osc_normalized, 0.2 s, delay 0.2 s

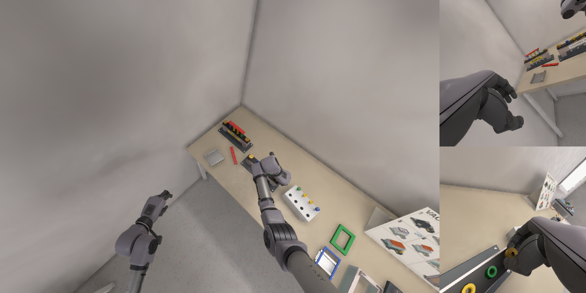R 470 -351 109, 1 0 -100, -29 -96 0, 19, tips 16 30 124, 22 62 125, 5 65 125, -12 43 56, -28 40 51. L 325 255 208, 33 -9 -94, -91 24 -34, 38, tips 15 -20 125, 23 -73 125, 5 -73 125, -11 -40 66, -27 -37 59. Base. Head 0 62. Camera 225 0 968, 47 0 -88, 0 -100 0

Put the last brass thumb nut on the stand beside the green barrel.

[-0.004, 0.002, -0.002, 0.008, 0.000, -0.311, 0.90, -0.005, -0.087, 0.029, 0.006, 0.045, 0.014, 0.000, 0.051, 0.018, 0.000, 0.000, 0.000, 0.000, 0.000, 0.000, 0.000, 0.000, 0.000, 0.000, 0.000, 0.000, 0.21, 0.000, 0.000, 0.000, 0.000, 0.000, 0.000, 0.000, 0.000, 0.000, 0.000, 0.000, 0.000, 0.000, 0.000, 0.000, 0.000, 0.000, 0.000, 0.000, 0.000]
